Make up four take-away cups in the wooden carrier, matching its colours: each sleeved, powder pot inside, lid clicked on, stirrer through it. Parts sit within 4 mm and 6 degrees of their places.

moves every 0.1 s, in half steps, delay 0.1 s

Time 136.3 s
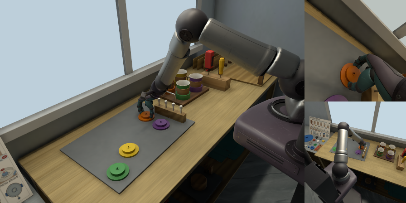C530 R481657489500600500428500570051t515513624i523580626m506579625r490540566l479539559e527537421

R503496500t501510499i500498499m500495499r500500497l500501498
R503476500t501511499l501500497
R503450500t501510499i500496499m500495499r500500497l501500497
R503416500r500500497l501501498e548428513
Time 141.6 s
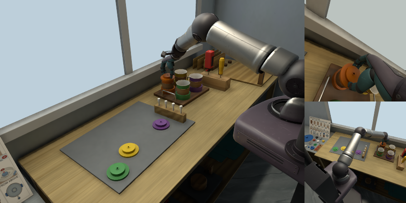C530 R513632555500600504445497584050t515513624i524578626m507577626r490543556l478542551e543545452

R503500500
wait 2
R503500500t501508500i499497499m500496499
Rt500503500i500499500m500499500
R501502498t500499500i500501500m500501500
Rt500497500i500503500m500503500
R501500498t500495500i500505500m500505500
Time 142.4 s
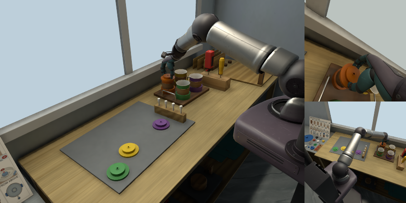C530 R514632556500600504445497584052t515512624i524579626m507578626r490543556l478542551e543546452

R501496498t500488500i500513500m500512500r500498504l501498503
R502476494t501488500r500499503l501497505
R501452483t501490500i500508499r500498507l500499503
R494440449500496500500t501500500i500501499r500500504l500499505
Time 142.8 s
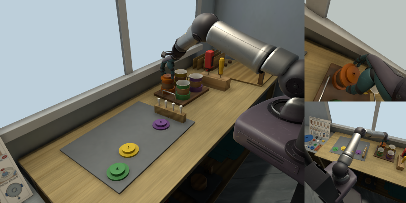C530 R513631555500600504445497584075t515501624i524591626m507590626r490542559l478540554e543545452

R488446412500492500500t500504500r500500504e493414438
R482462381498490499500i500498500r500500502l501499504e494406427
R480476367498488499500r500500502e500408423
R481488363497488500500
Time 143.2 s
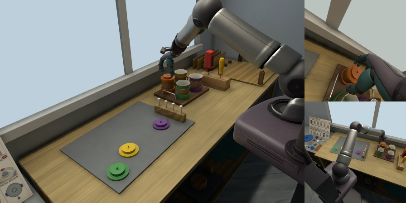C530 R511622541500600504442496581073t515503624i524591625m507591626r490541564l478539559e542532442

R481496363497488500500r500500501
R481500363497488500500r500499501
R481506363496488499500
R481512363496488499500
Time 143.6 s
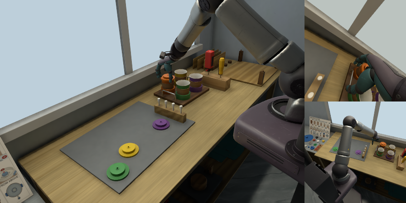C530 R507621517499600503436497577072t515503624i524590625m507591626r490541565l479539559e544518430

R480518364497488498500
R482526365498490499500
R482536368498490499500
R485554374496490499500
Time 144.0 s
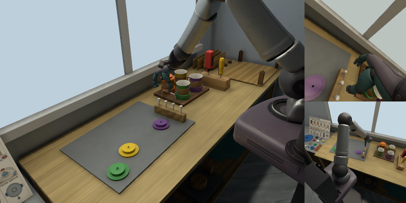C530 R503625494500600502431498573072t515503624i524590625m507591626r490540566l479539559e548509421

R485570384496490499500
R489590402497492500500
R490600426500494500500
R495594455
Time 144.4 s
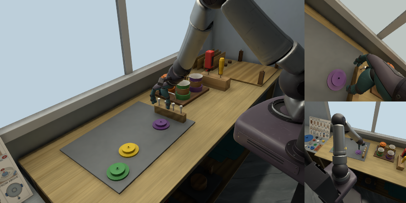C530 R500638474500600500427500569072t515503624i524590625m507591626r490540566l479539559e540512411

R500580477e434582468
R503548492
R504524498
hold
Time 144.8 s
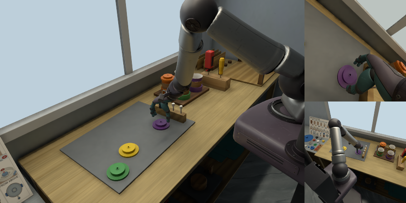C530 R500650470500600500427500568072t515503624i524590625m507591626r490540566l479539559e528526404

hold
hold
R501514498t500506500i500494500m500495499
R500526497499498502500
R500534497t500506500i500494500m500495500
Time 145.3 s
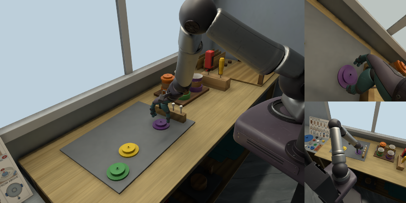C530 R500651470500600500427500568070t515504624i524589625m507590625r490540566l479539559e527527404

R501528498t500505500i500494500m500495500
R503518500t500505500i500495500m500495500
Rt500504500i500495500m500495500
Rt500504500i500495500m500495500
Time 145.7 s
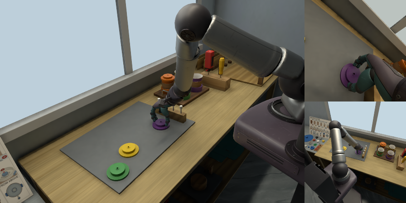C530 R499656470500600500426500567055t515512624i524581625m507583625r490540566l479539559e524532404

Rt500499500i499500500m500495500
Ri500501500m500499500
Rt500505500i500498500
Rt500511500i500495500m500498500r500500497l500501498
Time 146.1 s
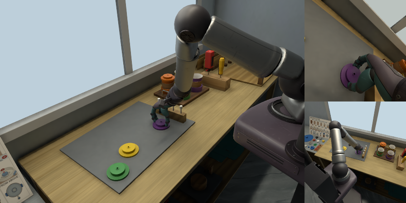C530 R499657470500600500426500567053t515511624i524579625m507579625r490540566l479539559e524533404

R501494498t500510500m500496500l501500497
R501474498i499494499m500494499r500500497l501501497
R503446500t501508499r500500497l501501498
R503410502l500500498e556414504
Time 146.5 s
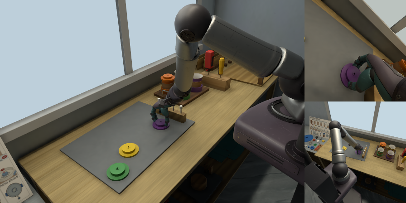C530 R499656470500600500426500567049t515514625i524578625m507579626r490540563l479539557e525532404

R507384508500502500500t501509499r500500497l500500498e581392511
R520376526500506500500
R535382549500508500500i500496500r500501497l500501498
R551404574500512500500
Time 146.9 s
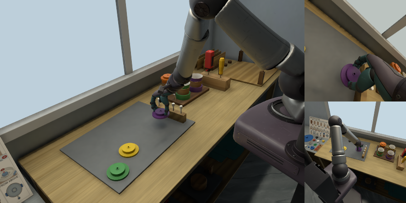C530 R500639471500600500427500568047t515515624i523577625m507577625r490540560l479540554e537515406

R561422594500514500500e605442581
R568442605500516500500t500508499r500501498l500501498e579468571
R573456611500516500500
R575470611500516500500
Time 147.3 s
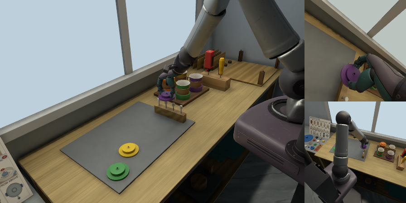C530 R509624486500600500433500574046t515515624i524576625m507577625r490541558l478541552e555504419

R576478614500518500500r499501499
R577486615500518500500
R579490616500518500500
R579494616500518500500
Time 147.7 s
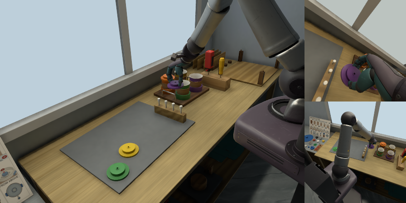C530 R522620506500600500441500581046t515516624i524576625m507577625r490542556l478542551e557505426

R579496616500518500500t501508499i500494499m499495499r500501500
R577498615501518498500
R577500615503518500500e502548568
R577502615502518501500e507552572
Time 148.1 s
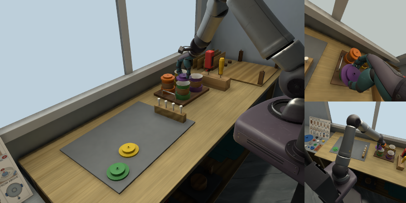C530 R535619526500600499450501586045t515516624i524576625m506576625r490543556l478542551e555512435

R577506615502518501500e510560574
R576514614500518500500e512570576
R571524607500518500500
R557536583502514501500
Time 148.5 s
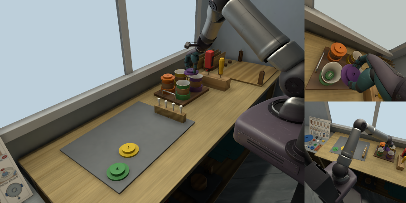C530 R548621546500600499459500591045t515516624i524575625m506576625r490543556l478542551e556522447

R538542555502510501500
R520532526
hold
hold
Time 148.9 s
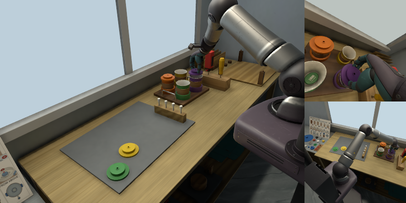C530 R555627558499600499465501594045t515516624i524575625m506576625r490543556l478542551e558532457

hold
R501506498504500498500t500510499i499496500
R502512497
R502518497504500498500
